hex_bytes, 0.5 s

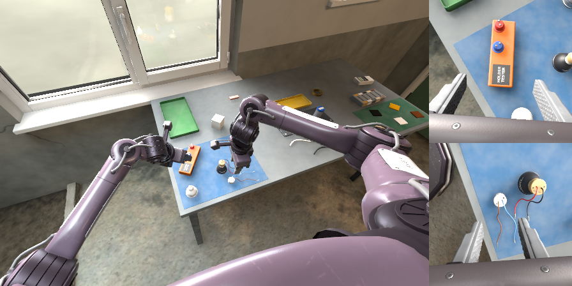R 80 631 398, -5 100 6, -19 -7 98, 44. L -142 622 434, 15 86 49, 96 -1 -26, 85. Base. Camera 777, 0 78 63, 100 0 0

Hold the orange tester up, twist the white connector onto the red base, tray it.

81F84F8438B278A91799B84D84C8648377887FA3A3800800800
